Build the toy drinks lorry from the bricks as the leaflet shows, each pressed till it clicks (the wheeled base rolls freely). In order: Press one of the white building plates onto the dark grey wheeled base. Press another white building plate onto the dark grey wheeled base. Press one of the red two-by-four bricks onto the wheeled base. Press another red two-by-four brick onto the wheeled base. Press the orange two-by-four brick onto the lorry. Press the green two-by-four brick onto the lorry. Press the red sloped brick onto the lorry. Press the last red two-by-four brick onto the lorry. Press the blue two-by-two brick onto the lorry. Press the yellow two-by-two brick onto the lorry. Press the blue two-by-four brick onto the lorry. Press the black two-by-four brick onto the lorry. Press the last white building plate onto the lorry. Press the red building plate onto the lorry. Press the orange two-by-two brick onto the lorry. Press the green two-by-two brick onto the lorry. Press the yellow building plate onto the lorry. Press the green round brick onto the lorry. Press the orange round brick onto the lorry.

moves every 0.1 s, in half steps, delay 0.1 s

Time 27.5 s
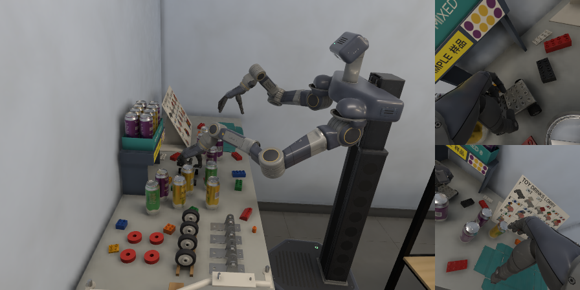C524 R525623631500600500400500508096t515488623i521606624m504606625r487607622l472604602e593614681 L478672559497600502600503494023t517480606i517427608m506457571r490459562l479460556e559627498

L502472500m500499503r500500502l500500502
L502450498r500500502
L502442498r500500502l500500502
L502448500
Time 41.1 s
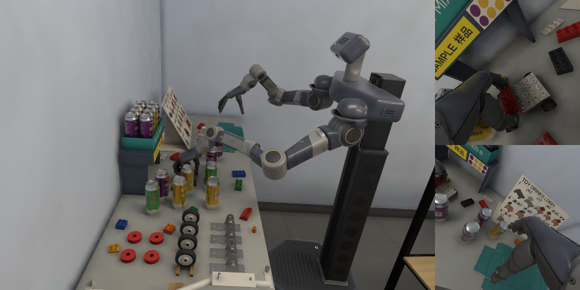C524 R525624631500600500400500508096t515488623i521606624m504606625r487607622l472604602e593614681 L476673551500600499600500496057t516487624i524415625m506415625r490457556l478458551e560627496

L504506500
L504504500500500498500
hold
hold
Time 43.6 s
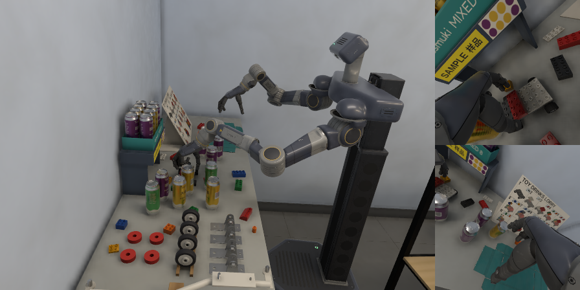C524 R525624631500600500400500508096t515488623i523605624m506606625r488556609l474568608e593614681 L476666551500600499600500496074t515498624i524409625m506409625r490459565l479461559e558624495

Rr502484459l505471452
Rr501498485l501495470
Rr500500498l500501492
R502500504500502500500t500504501i500493501m500496500r500500497l500501497 L502494498
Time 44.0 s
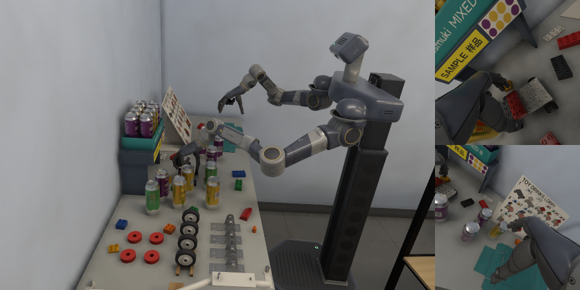C524 R525624631500600500400500508096t515488623i524605624m506606625r490539570l479539561e593614681 L476666551500600499600500496073t515497624i524409625m506409625r490460566l479461559e558624495

R502504526498516500500t500512501i500487501m500488500 L502468498
R503510554498532500500t500511501i500493501 L504434498
R503516580498546500500t500506500i500495500m500495500 L513408491500500504500
R503520598496556502500t500502500i500501500e536510517 L528396477501500506500e501462466
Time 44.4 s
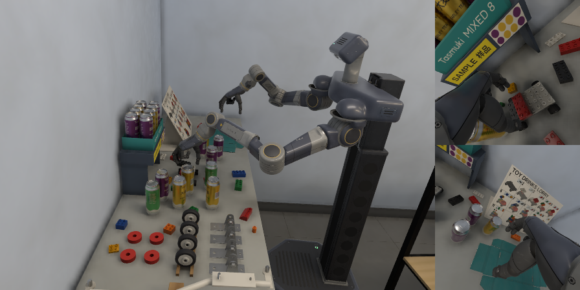C524 R525626642500600498404500529081t515499624i524596626m506595625r490540567l479539559e597616683 L476653550499600499600501496073t515497624i524409625m506409625r490460566l479461559e557619493

R502522604496560502500t500507501i500495500m500497500r500500499e536508515 L552410455501502510500e518478434
R504522604498560502500t500503500i500498500e529512511 L574432435501502516500
R504522604498560502500t500507500m500497500e521510506 L585454420502502518500
R502522604498562504500t500513500i500495500m500494500r500500497l500500498e516508504 L591466417502502518500
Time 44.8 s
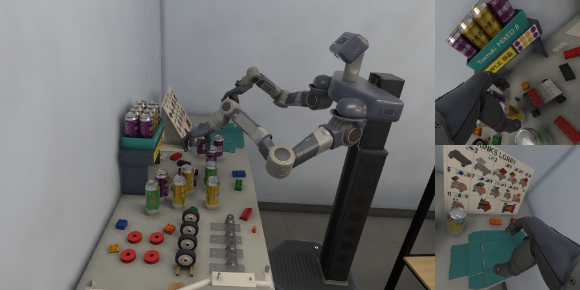C524 R525631666497600496427501569074t515503625i524592626m506593625r490540566l479539559e605618686 L490637538488599500599512494073t515497624i524409625m506409625r490460566l479461559e565618476

R502524604498562504500t500498500i500500499m501499500r500500501l501500500e510506503 L593478417502502520500
R502526604498560504500i500501500r500500501l500500501e502504500 L595484417502502520500
R502526604500560504500e498504498 L594488415502502520500
R502528602500560504500e492500497 L593492419502502520500
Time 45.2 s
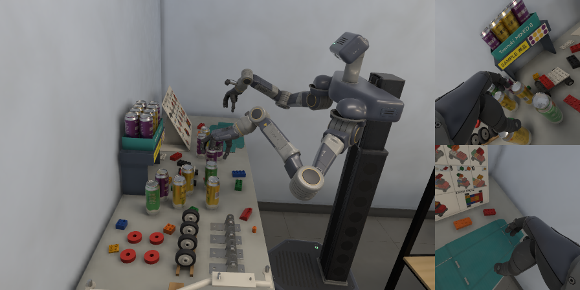C524 R525637689492600497466500594074t515503625i524592625m507592625r490540566l478539560e606619686 L510633519472596501596528494073t515497624i524409625m506409625r490460566l479461559e587628458

R502530602500560504500e485500493 L578496432503502516500
R502530602501562506500e475496490 L557498448503502512500
R500536604503562506500e471492489 L530500473
R497540601502558504500 L509500493
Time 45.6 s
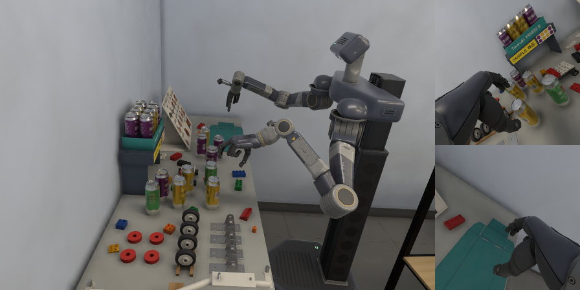C524 R525644712488599501513500599075t515502625i524592626m507592625r490540566l478539560e602619685 L522632508463593503592538493073t515497624i524409625m506409625r490460566l479461559e608636453

R499542578502546504500
R501538552502532504500
R502520526502516502500
hold
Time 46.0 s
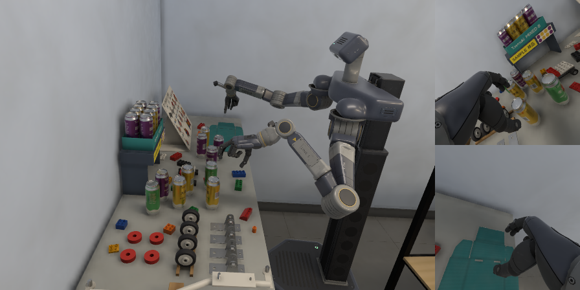C524 R525652726488599505538500593075t515502625i524592626m507592625r490540566l478539560e597618682 L522632509463593503593537493073t515497624i524409625m506409625r490460566l479461559e608636453

R500498498
hold
hold
R502498498
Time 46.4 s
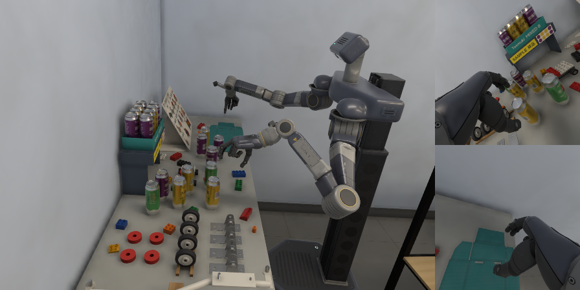C524 R525652726487599505538500593075t515502625i524592626m507592625r490540566l478539560e597618682 L522632508463593503593537493073t515497624i524409625m506409625r490460566l479461559e608636453

hold
L504500498
L504502498
L502502498
hold
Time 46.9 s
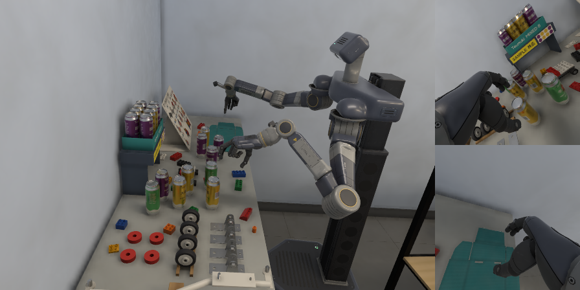C524 R525652725487599505538500593075t515502625i524592626m507592625r490540566l478539560e597618682 L522632508463593503593537493073t515497624i524409625m506409625r490460566l479461559e608637453

hold
hold
B503499501
B513497505
B526495510
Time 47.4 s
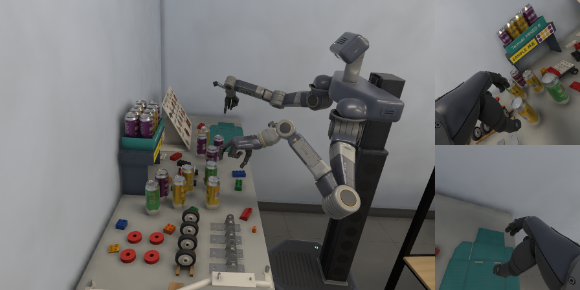C524 R524652725487599505537500593075t515502625i524592626m507592625r490540566l478539560e594618682 L521632508463593503593537493073t515497624i524409625m506409625r490460566l479461559e607637454

B538493515
B545491517
B546490517
B541491516
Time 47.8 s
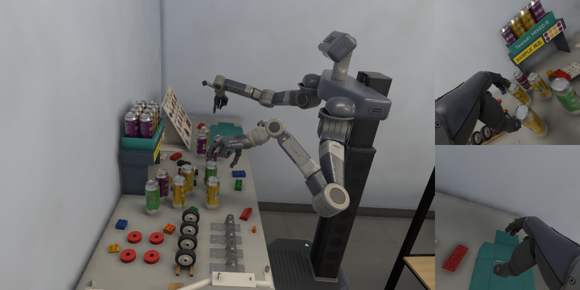C524 R499653724487599505533500594075t515502625i524592626m507592625r490540566l478539560e570618684 L506633507463593502593537498073t515497624i524409625m506409625r490460566l479461559e594637457

B532494513
B519497508
hold
hold
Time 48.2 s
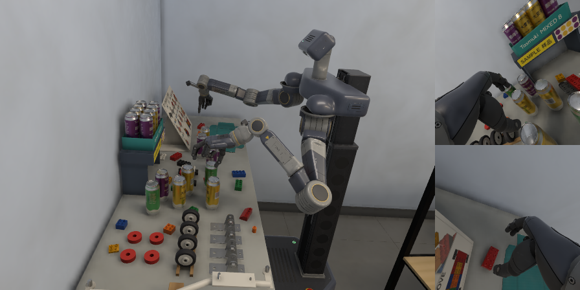C524 R482653722487599504530500595075t515502625i524592626m507592625r490540566l478539560e558618685 L496633506463593500593537501073t515497624i524409625m506409625r490460566l479461559e588637458

hold
hold
hold
hold
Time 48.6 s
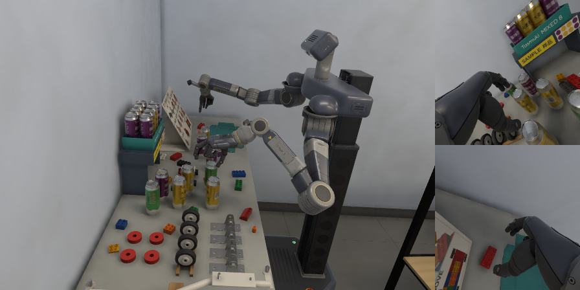C524 R484652722487599504530500595075t515502625i524592626m507592625r490540566l478539560e558618684 L498632505463593500593537501073t515497624i524409625m506409625r490460566l479461559e588637458

hold
hold
hold
hold
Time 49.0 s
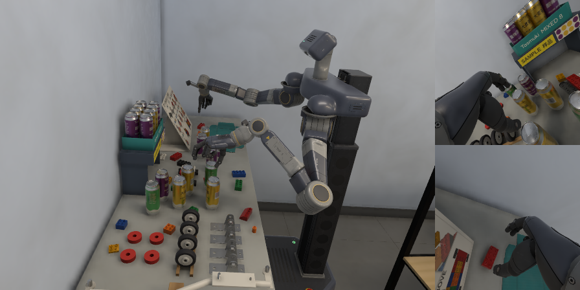C524 R483652722487599504530500595075t515502625i524592626m507592625r490540566l478539560e558618685 L498632506463593500593537501073t515497624i524409625m506409625r490460566l479461559e588637458

R498518500
R496538500
R498556500
R498564500
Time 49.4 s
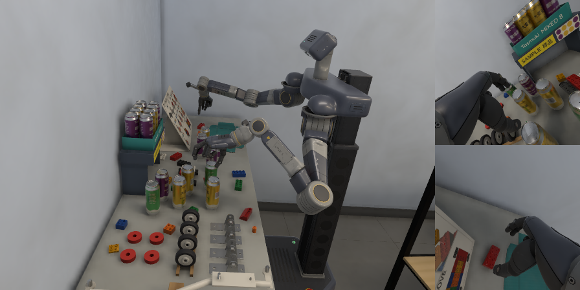C524 R482658722487599504530500595075t515502625i524592626m507592625r490540566l478539560e558622683 L497632505463593500593537501073t515497624i524409625m506409625r490460566l479461559e588637458

R500558500
R502542500
R504520500
R504506498
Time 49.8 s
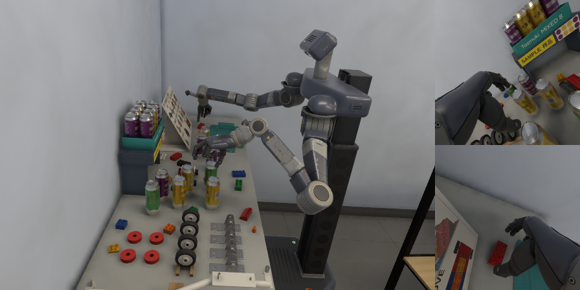C524 R482669723487599504530500595075t515502625i524592626m507592625r490540566l478539560e558626681 L497632506463593500593537501073t515497624i524409625m506409625r490460566l479461559e588637458

hold
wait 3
R502496500
hold
R504496500
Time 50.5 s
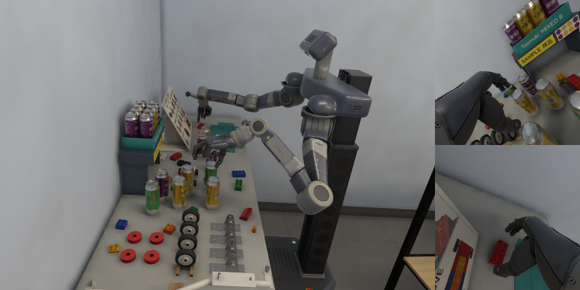C524 R482670723487599504530500595075t515502625i524592626m507592625r490540566l478539560e558626681 L497632505463593500593537501073t515497624i524409625m506409625r490460566l479461559e588637458

hold
hold
hold
R504524496
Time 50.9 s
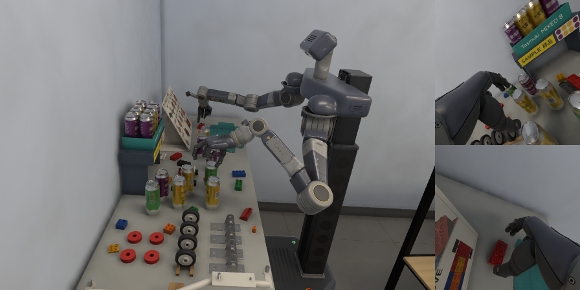C524 R482669723487599504530500595075t515502625i524592626m507592625r490540566l478539560e559626681 L497632505463593500593537501073t515497624i524409625m506409625r490460566l479461559e588637458

R506548495e501516494
R504550496e501514492
R504538500
R502522498
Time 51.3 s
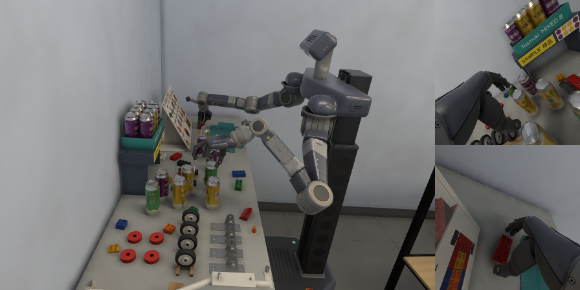C524 R483679722487599504530500595075t515502625i524592626m507592625r490540566l478539560e559629680 L497632506463593500593537501073t515497624i524409625m506409625r490460566l479461559e588636458

R502512498
hold
R502500500
hold
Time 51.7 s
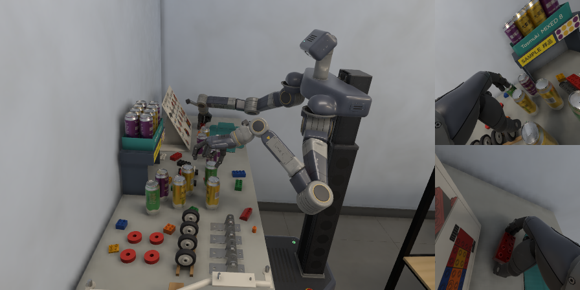C524 R483681722487599504530500595075t515502625i524592626m507592625r490540566l478539560e559630680 L497632505463593500593537501073t515497624i524409625m506409625r490460566l479461559e588637458

hold
Rt500504500i500496500m500495500
hold
Ri500496500
Rt500504500i500496500m500495500
Rt500504500i500496500m500495500
Ri500496500m500495500
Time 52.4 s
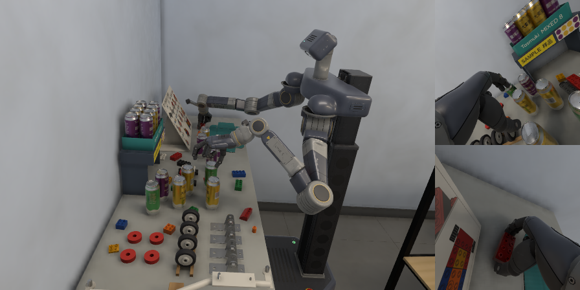C524 R483681722487599504530500595065t515506625i524587626m507586625r490540566l478539560e559630680 L497632505463593500593537501073t515497624i524409625m506409625r490460566l479461559e588637458

Rt500504500i500496500m500495500
Rt500499500i500496500m499500500
Ri500496500
Rt500508500i500498500m500496499r500500499l501500499
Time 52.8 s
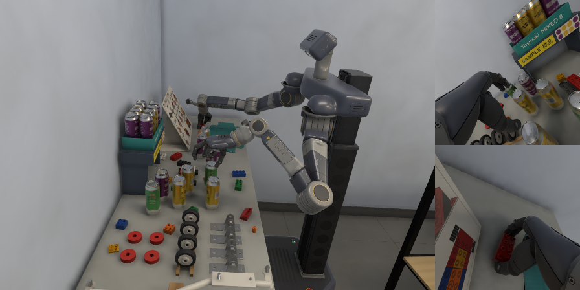C524 R483681722487599504530500595062t515506625i524583626m506584625r490540566l478539560e559630680 L497632505463593500593537501073t515497624i524409625m506409625r490460566l479461559e588636458

Rt501525498i499492499m500489498r500500497l501500498
Rt502539493i499485498m500482496l501500497
Rt503540491i498481497m499481495r500500497
Rt503539490i498480497m499479495r500500497l501500497
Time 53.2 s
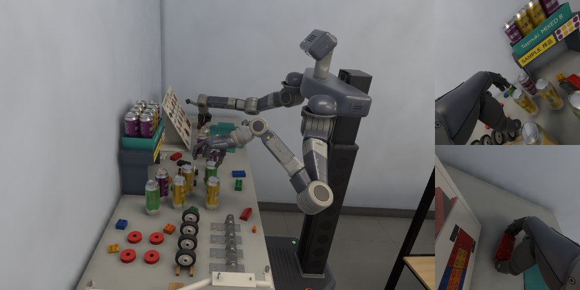C524 R483681722487599504530500595057t515510625i524583625m506583625r490540563l479539557e559630680 L497632505463593500593537501073t515497624i524409625m506409625r490460566l479461559e588636458

Rt503539490i498479497m499478495r500500497
Rr500500497l500500498
Rr500500497l500500498
R502480498
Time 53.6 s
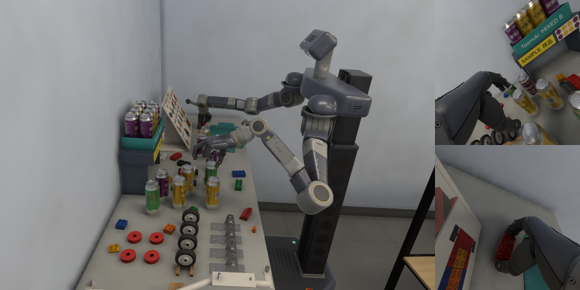C524 R483681722487599504530500595057t516510625i523583625m506582625r490540560l479539555e559630680 L497632505463593500593537501073t515497624i524409625m506409625r490460566l479461559e588636458

R501450494r500501497l500501498
R502422480500496500500
R502406458500488500500e508476519
R500404434500480500500r499501499l500501498
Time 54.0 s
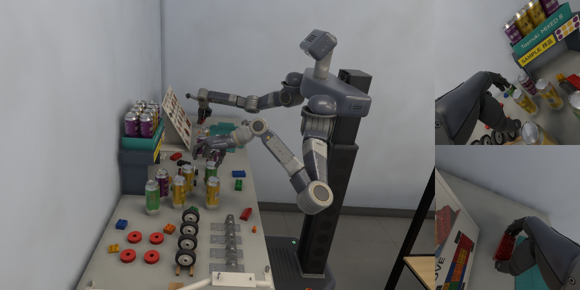C524 R482666717486599504526500597057t516510625i523582625m506582625r490540557l479540553e561626683 L497632506463593500593537501073t515497624i524409625m506409625r490460566l479461559e588637458

R498414412500474500500
R496428396498468500500
R498444388498466498500t502539490r500502499l500501499e494492499
R497454384500466498500e487490495
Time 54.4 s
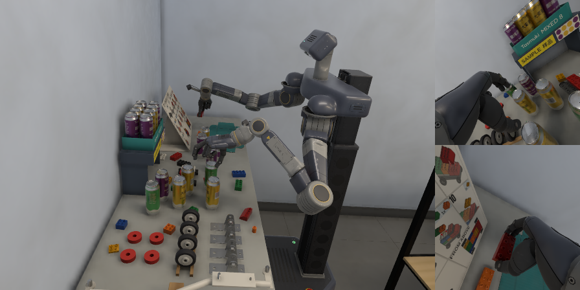C524 R482650696486599501504500600057t516510624i523582625m506582625r490541557l478541551e561624684 L497632505463593500593537501073t515497624i524409625m506409625r490460566l479461559e588636458

R495460380500464500500e479494488
R495468378498462500500e474494484
R497472378498462500500
R497476378500462498500
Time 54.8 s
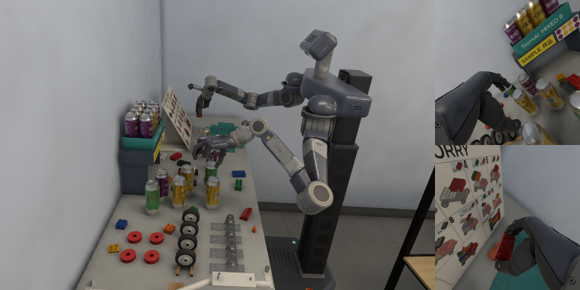C524 R480643669486599497476499597057t516510624i523582625m506582625r490543556l478542550e556623681 L497632505463593500593537501073t515497624i524409625m506409625r490460566l479461559e588637458

R497480378500464498500e461494470
R497484378500464500500e461490468
R495488378498462500500e460492462
R495490378498462500500e460494458
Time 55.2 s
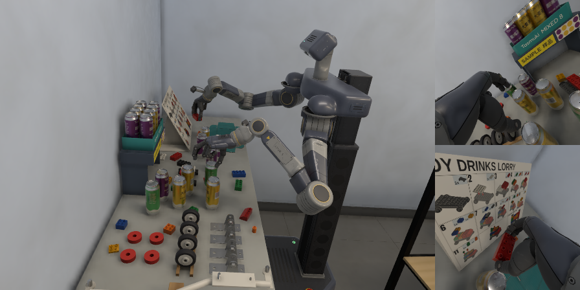C524 R479639642488599494450499587057t516510624i523582625m506582625r490543556l478542550e548622673 L497632505463593500593537501073t515497624i524409625m506409625r490460566l479461559e588636458

R497492378500462500500e460492456
R496496376500462500500e459492450
R497498378498464500500e461492443
R497502378498464500500e465494443
